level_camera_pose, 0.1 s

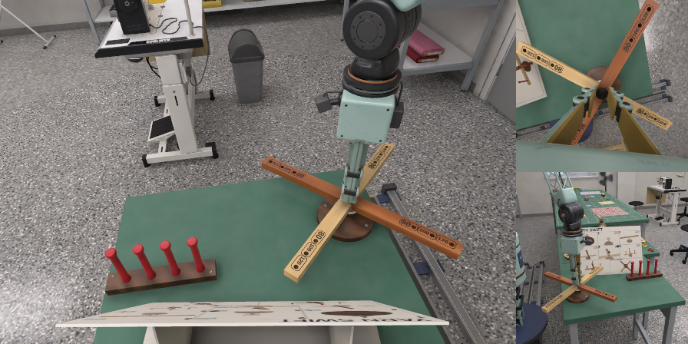R 170 515 500, 0 100 0, 29 0 96, 29. Camera 623, -4 68 73, 100 5 0
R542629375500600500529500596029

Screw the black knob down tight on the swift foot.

R543629375500600500560500580020
